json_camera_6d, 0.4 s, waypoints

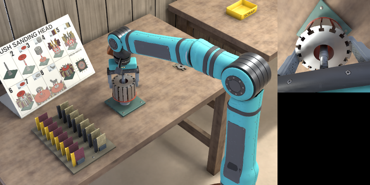R -63 -36 1754, 2 76 65, -100 7 -5, 99. Camera 2025, -3 -76 -65
{"arm": {"position": [-0.063, -0.036, 1.754], "rotation": [0.083, 0.645, -0.759, -0.996, 0.071, -0.049], "gripper": 0.099}}

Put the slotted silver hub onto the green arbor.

{"arm": {"position": [-0.063, -0.035, 1.755], "rotation": [0.083, 0.647, -0.758, -0.996, 0.078, -0.043], "gripper": 0.110}}
